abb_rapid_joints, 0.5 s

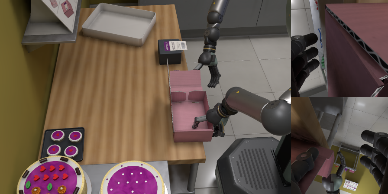R joints 70 62 -120 113 -8 3 -69, 415 -130 841, 20 71 -68, -93 -8 -36, 66, tips 0 -43 145, 23 41 147, 0 41 147, -23 41 147. L joints 81 41 -124 117 -32 -40 -35, 458 127 821, 38 -19 -90, 92 -3 40, 65, tips 0 41 145, 23 -41 147, 0 -41 147, -23 -41 146. Torso joints 802. Base. Camera 736 1036 1992, -2 -69 -73, -100 5 -2
T_ROB_R: MoveAbsJ [69.7,62.2,-119.9,113.3,-8.0,2.6,-68.6], vmax, fine, tool0;
T_ROB_R: g_MoveTo 65.8;
T_ROB_R: Set_thumb [0.0,-42.7,145.1];
T_ROB_R: Set_index [23.0,41.1,147.0];
T_ROB_R: Set_middle [0.0,40.8,146.7];
T_ROB_R: Set_ring [-23.0,41.1,146.8];
T_ROB_L: MoveAbsJ [80.7,40.5,-124.3,117.1,-32.2,-39.8,-35.1], vmax, fine, tool0;
T_ROB_L: g_MoveTo 64.8;
T_ROB_L: Set_thumb [0.0,41.2,145.0];
T_ROB_L: Set_index [23.0,-41.1,146.6];
T_ROB_L: Set_middle [0.0,-41.3,146.7];
T_ROB_L: Set_ring [-23.0,-40.5,146.4];
Set_torso [801.9];
Set_base [0.0,0.0,0.0];

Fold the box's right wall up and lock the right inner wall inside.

T_ROB_R: MoveAbsJ [78.2,52.0,-114.9,123.8,-27.2,-22.1,-43.9], vmax, fine, tool0;
T_ROB_R: g_MoveTo 65.9;
T_ROB_R: Set_thumb [0.0,-42.8,145.2];
T_ROB_R: Set_index [23.0,40.8,147.1];
T_ROB_R: Set_ring [-23.0,41.4,146.9];
T_ROB_L: MoveAbsJ [80.1,39.6,-124.3,114.9,-33.5,-36.0,-34.6], vmax, fine, tool0;
T_ROB_L: g_MoveTo 49.8;
T_ROB_L: Set_thumb [0.0,22.8,143.8];
T_ROB_L: Set_index [23.0,-41.6,146.6];
T_ROB_L: Set_middle [0.0,-41.7,146.7];
T_ROB_L: Set_ring [-23.0,-40.8,146.4];
Set_torso [800.9];
Set_base [0.0,0.1,0.0];
